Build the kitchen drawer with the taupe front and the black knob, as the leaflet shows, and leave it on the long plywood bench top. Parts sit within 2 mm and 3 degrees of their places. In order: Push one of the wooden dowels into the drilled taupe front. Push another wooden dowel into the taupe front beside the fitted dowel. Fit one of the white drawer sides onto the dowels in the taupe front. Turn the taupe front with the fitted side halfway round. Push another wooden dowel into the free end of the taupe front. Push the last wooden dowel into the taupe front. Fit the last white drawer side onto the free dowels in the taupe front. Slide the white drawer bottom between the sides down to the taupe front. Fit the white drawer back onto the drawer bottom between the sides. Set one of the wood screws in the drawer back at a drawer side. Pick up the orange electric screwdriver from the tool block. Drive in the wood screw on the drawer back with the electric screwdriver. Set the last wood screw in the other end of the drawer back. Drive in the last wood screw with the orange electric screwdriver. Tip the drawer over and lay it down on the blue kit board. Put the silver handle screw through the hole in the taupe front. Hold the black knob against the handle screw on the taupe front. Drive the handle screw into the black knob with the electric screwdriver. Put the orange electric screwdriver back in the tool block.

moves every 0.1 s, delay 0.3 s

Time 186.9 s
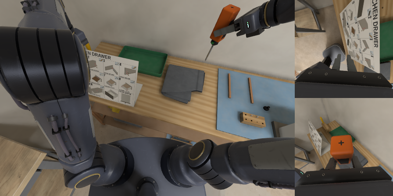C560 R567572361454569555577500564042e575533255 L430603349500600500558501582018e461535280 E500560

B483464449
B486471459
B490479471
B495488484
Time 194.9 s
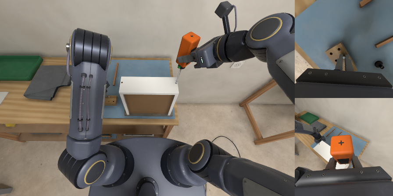C560 R533579336453568557577500564042e564535225 L431678352501600500558500581006e464558316 E500560

hold
hold
R500507498 L500481499
R500508498 L501463499e510482479
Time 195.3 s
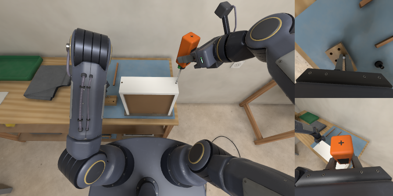C560 R533580336453568557577500564042e564535225 L431678352500600500558500581006e464558316 E500560

R500509498 L507456496e515478473
L514457494
L520457492
L524456490
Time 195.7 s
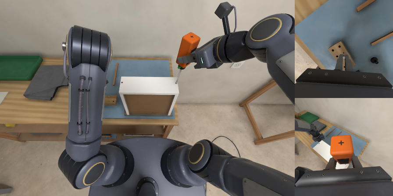C560 R533580336453568557577500564042e564535225 L431668352501600501558499581006e466553312 E500560

R500509498 L526456489
L526456489e516485461
R499509499 L525458490
L525457490500500500500
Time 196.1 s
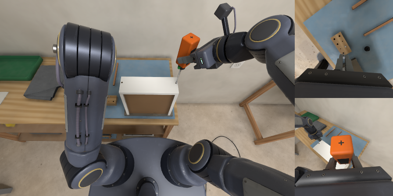C560 R533580336453568557577500564042e564535225 L440649348500600501558499581006e472544297 E500560

L525456490
R500509499 L525457490
L526457490
L526457490e507497472
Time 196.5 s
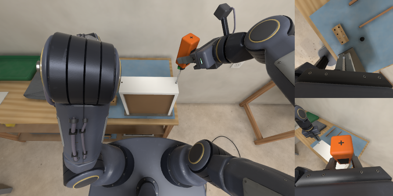C560 R533581336453568557577499564042e564535225 L451630344500600501558499581006e477538280 E500560

R499509499 L525457490
L525459490
R499509499 L522465491
L518474493
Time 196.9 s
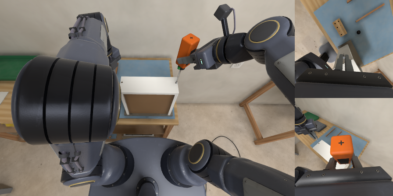C560 R533581336453568557577500564042e564535225 L462612340500600501558499581006e479535267 E500560

L511494496
L503512499
L500521500
L499520500
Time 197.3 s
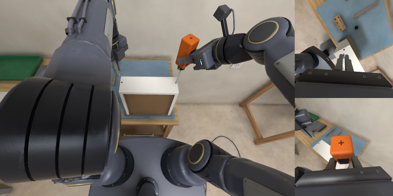C560 R533581336453568557577499564042e564535225 L471599336500600501558499581006e480534259 E500560

L499512500
L499504500
hold
hold
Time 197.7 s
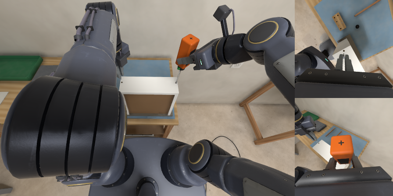C560 R533581336453568557577499564042e564535225 L471606336500600501558499581006e482535259 E500560

hold
hold
hold
L500500501
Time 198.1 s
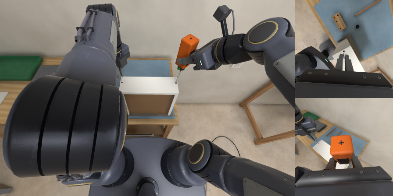C560 R532581336453568557577499564042e564535225 L471607336500600501558499581006e482535259 E500560

hold
hold
hold
hold
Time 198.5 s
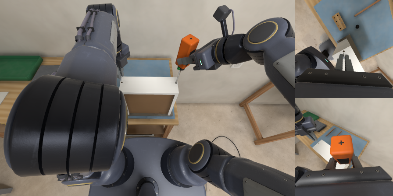C560 R532581336453568557577499564042e564535225 L471607336500600501558499581006e482535260 E500560

hold
hold
hold
hold
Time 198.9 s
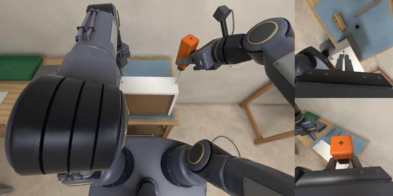C560 R532582336453568556577500564042e564535225 L471607336500600501558499581006e482535260 E500560

R500509498 L499503499501500501500
R500511498 L498507499502500502500
R500512498 L498508500503500502500
R499512499 L498507501
